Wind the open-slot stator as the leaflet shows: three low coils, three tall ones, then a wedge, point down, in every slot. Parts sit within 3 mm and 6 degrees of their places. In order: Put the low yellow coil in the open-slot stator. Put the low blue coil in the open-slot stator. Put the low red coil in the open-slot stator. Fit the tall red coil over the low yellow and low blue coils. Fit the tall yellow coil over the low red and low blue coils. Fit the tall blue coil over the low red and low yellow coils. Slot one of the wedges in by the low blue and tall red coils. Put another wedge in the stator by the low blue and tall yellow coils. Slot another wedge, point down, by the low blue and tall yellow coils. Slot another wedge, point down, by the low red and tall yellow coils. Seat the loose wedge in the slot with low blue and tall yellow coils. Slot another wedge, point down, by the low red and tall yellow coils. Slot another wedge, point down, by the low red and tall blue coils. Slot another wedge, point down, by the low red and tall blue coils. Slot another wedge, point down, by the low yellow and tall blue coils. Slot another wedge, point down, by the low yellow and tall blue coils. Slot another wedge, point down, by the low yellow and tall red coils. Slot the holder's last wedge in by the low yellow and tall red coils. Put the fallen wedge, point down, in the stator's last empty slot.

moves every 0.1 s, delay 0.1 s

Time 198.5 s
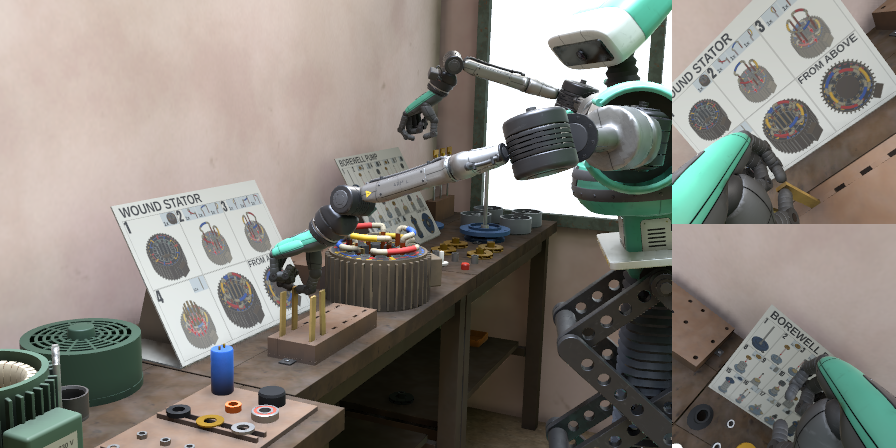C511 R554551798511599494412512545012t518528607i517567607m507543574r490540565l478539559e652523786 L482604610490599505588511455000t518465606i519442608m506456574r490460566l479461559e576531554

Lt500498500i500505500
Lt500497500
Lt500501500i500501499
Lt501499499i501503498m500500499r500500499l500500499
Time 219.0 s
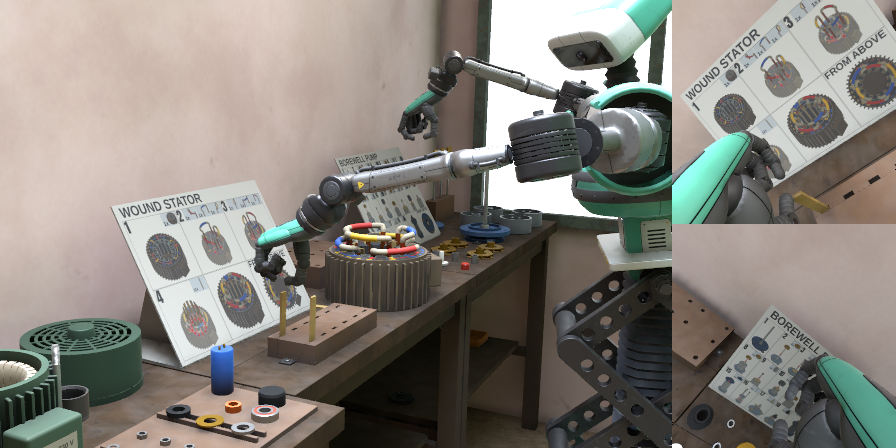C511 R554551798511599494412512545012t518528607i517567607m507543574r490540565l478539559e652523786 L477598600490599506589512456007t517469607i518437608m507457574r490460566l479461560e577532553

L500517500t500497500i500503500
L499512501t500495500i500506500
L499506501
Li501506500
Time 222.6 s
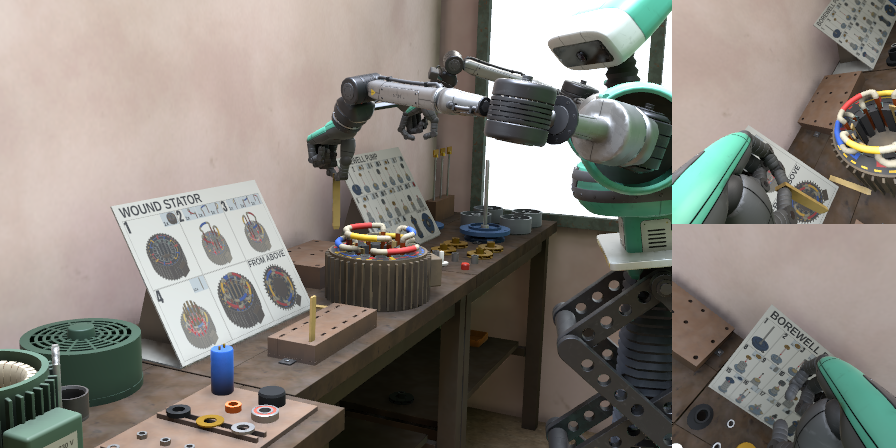C511 R554551798511599494412512545012t518528607i517567607m507543574r490540565l478539559e652523786 L501558654494599509547511412000t517463606i520448608m507455564r490458558l478459552e570520563

L524500554501518500500e485499528
L524500554501517500500e485497532
L525499553500517500500
L525500553500517500500
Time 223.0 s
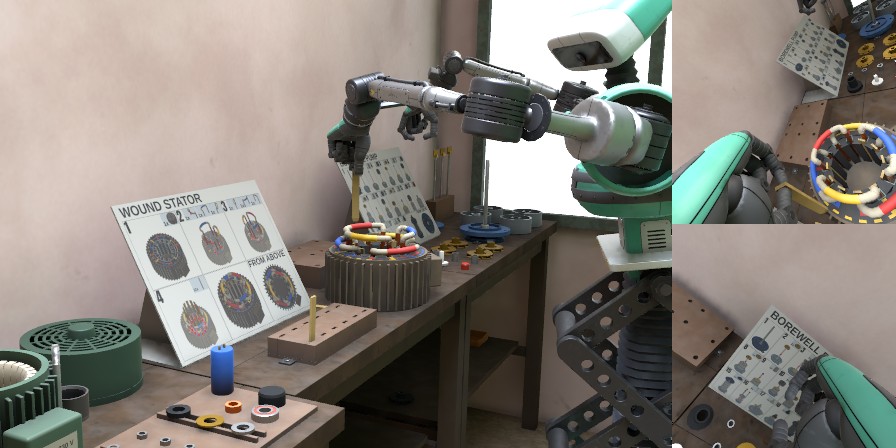C511 R554551798511599494412512545012t518528607i517567607m507543574r490540565l478539559e652523786 L511558676498599511524511404000t517463606i520448608m507455564r490458558l478459552e563519576

L525499554501517500500
L524500553501517500500e490503544
L521500547500515500500e493502543
L518502539500513500500e496503537
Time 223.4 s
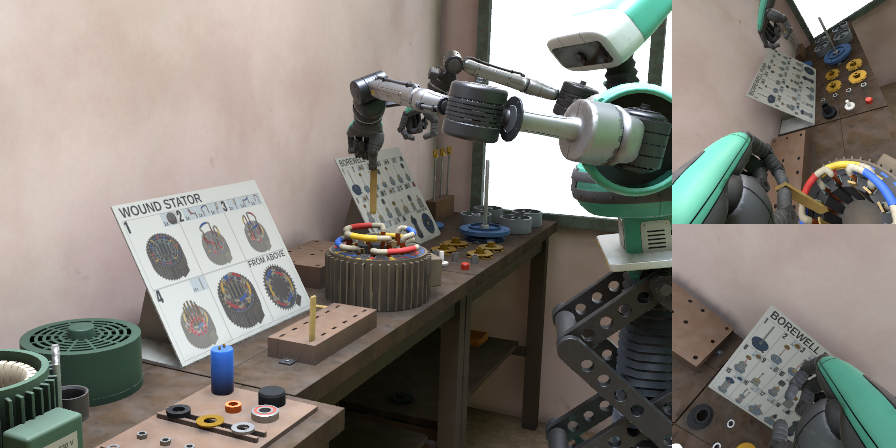C511 R554551798511599494412512545012t518528607i517567607m507543574r490540565l478539559e652523786 L521558698500599511500511401000t517463606i520448608m507455564r490458558l478459552e557521593

L513513525501508500500e497509522
L507525513501504500500e498512510
L502535504e498516502
L500537501500501500500e499516500
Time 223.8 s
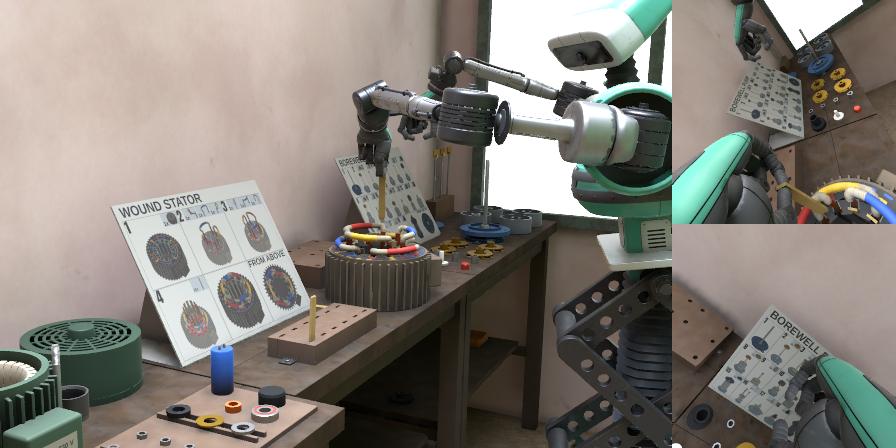C511 R554551798511599494412512545012t518528607i517567607m507543574r490540565l478539559e652523786 L526565707502599511489511401000t517463606i520448608m507455564r490458558l478459552e556524603

L500527500e499513499
L500513500
hold
hold
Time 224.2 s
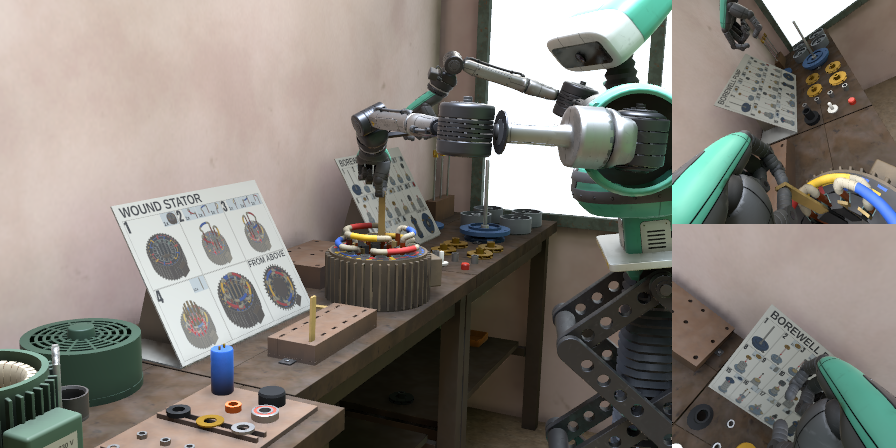C511 R554551798511599494412512545012t518528607i517567607m507543574r490540565l478539559e652524786 L525575707502599511489511401000t517463606i520448608m507455564r490458558l478459552e556529604

hold
hold
L501501502501499501500
L502502503502499501500
L503503504502499500500
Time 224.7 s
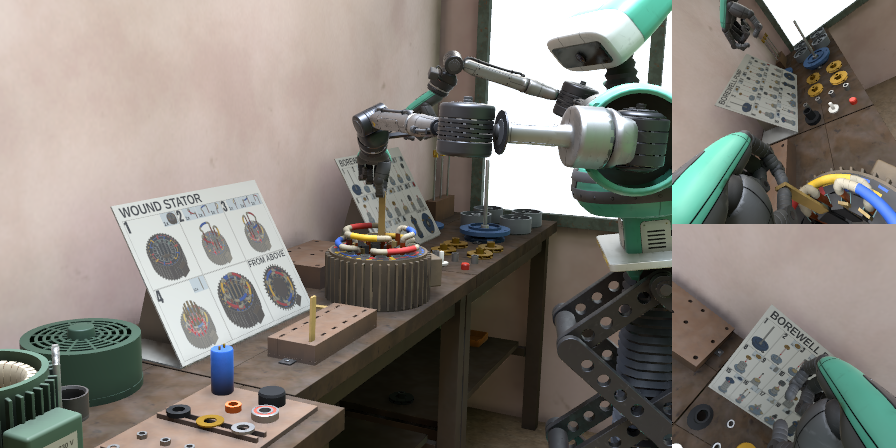C511 R554551798511599494412512545012t518528607i517567607m507543574r490540565l478539559e652523786 L526575708501599512489512401000t517463606i520448608m507455564r490458558l478459552e556529603

L503503503502499500500
L502504503
L501506501
L500507500
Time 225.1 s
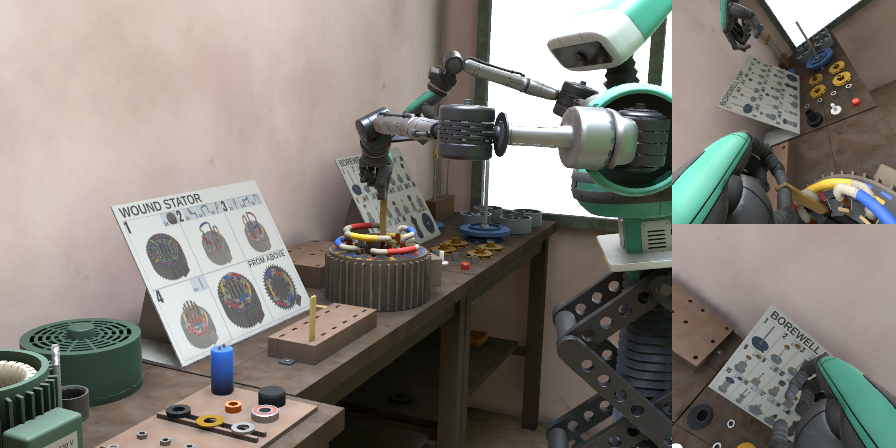C511 R554551798511599494412512545012t518528607i517567607m507543574r490540565l478539559e652523786 L527577709501599514490514401000t517463606i520448608m507455564r490458558l478459552e556530603

L500508500
L500507500
L500506500
hold
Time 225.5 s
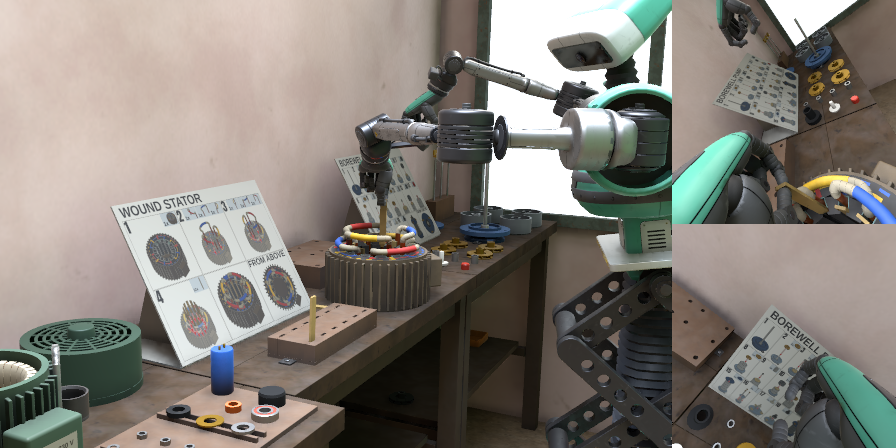C511 R554551798511599494412512545012t518528607i517567607m507543574r490540565l478539559e652523786 L526580709501599514490514401000t517463606i520448608m507455564r490458558l478459552e556532603

hold
L501500500
Lt501497498
hold
hold
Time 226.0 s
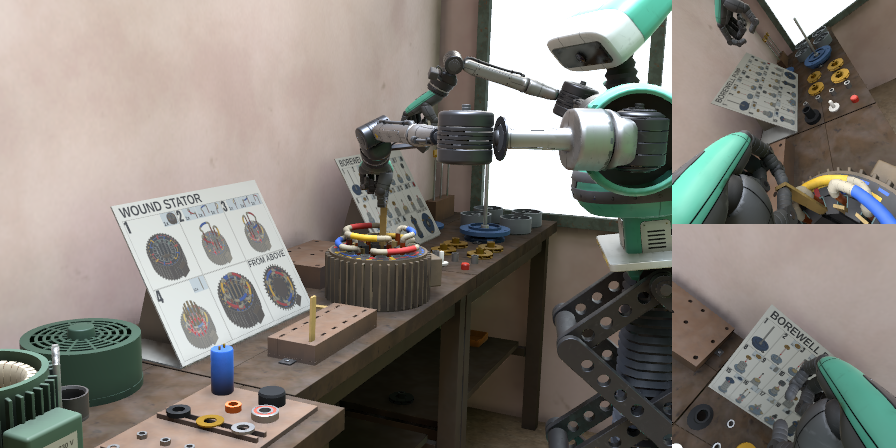C511 R554551798511599494412512545012t518528607i517567607m507543574r490540565l478539559e652523786 L527581709501599514490514401000t517464606i520449608m507455564r490458558l478459552e556532603

L500504499
L500510499
L500518500
L500521500
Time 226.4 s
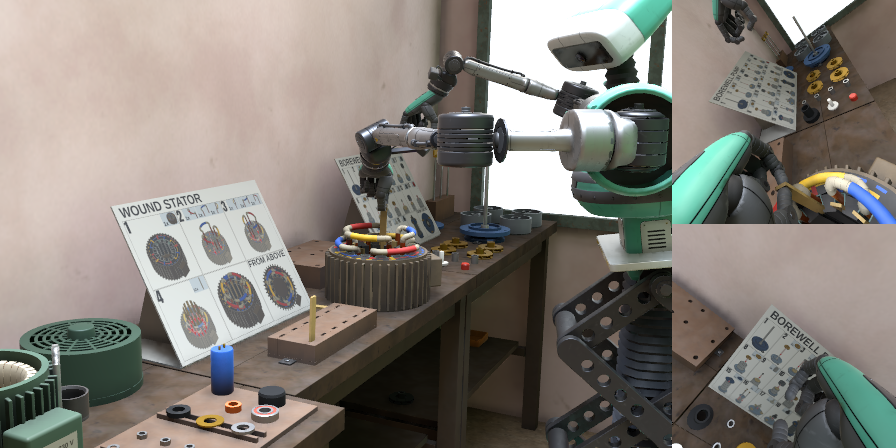C511 R554551798511599494412512545012t518528607i517567607m507543574r490540565l478539559e652523786 L527583709501599514490514401000t517464606i520449608m507455564r490458558l478459552e556533603

L500516500
L500508500t501497499i500503499
Lt500499500i500501500e500498501
L501501500t500501500i500499500
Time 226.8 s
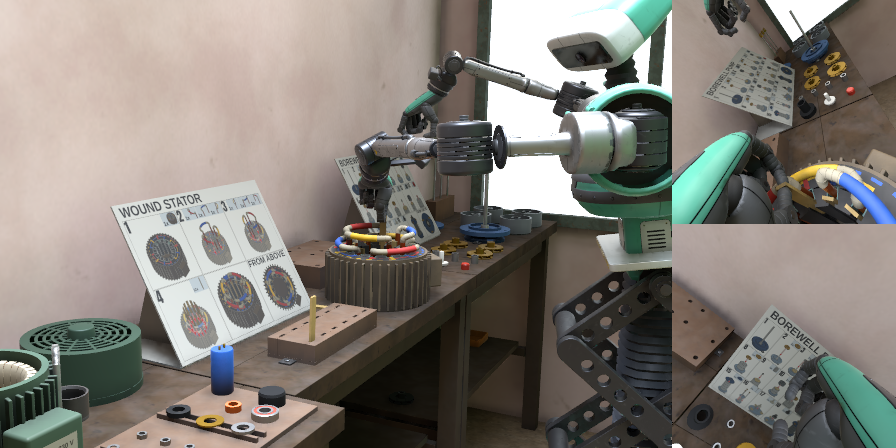C511 R554551798511599494412512545012t518528607i517567607m507543574r490540565l478539559e652523786 L526589709501599514490514401000t518464606i519449608m507455564r490458558l478459552e556537603

Lt500501500
Lt500502500i500498500
Lt500503501i500497500
Lt500506501i499493500m500500502r500500501l500500501
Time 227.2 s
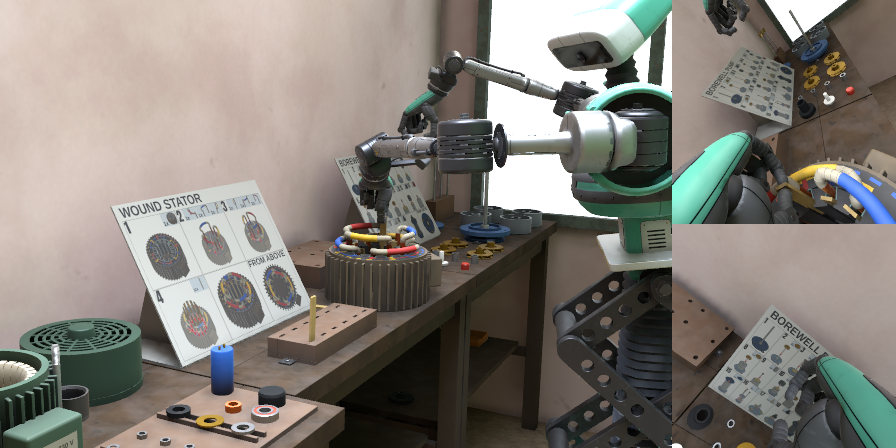C511 R554551798511599494412512545012t518528607i517567607m507543574r490540565l478539559e652523786 L527589709501599514490514401000t517466606i519447608m507455564r490458558l478459552e556536604

Lt500505500i499491500m500501505r500502503
Lt500502500m500501507r501503504l501502505
L500499499t500499500m499500506r500501505l501502505
L499494496500499500500m499500505l500500503
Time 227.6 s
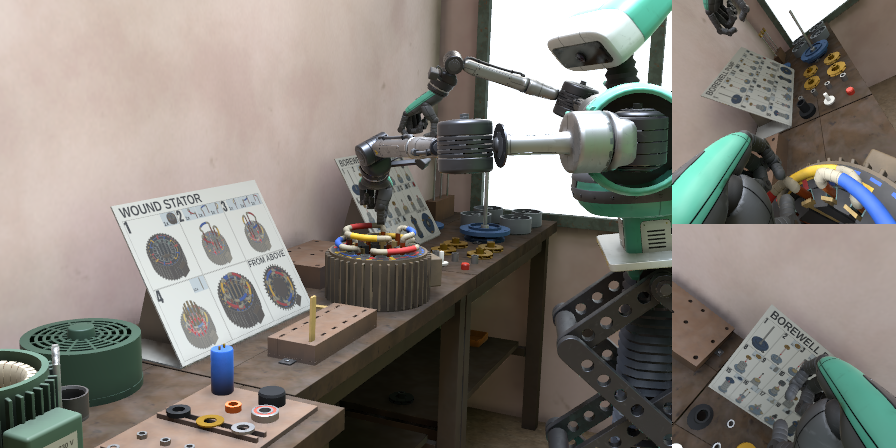C511 R554551798511599494412512545012t518528607i517567607m507543574r490540565l478539559e652523786 L527589709501599514490514401008t517471607i518438608m507457570r490461561l479460555e556536604

L498488492500497500500r500499503l500500502
L494488479500493500500r500500502l500500502
L489493465500490500500r500500502e503489466
L484498451500486500500e507489455
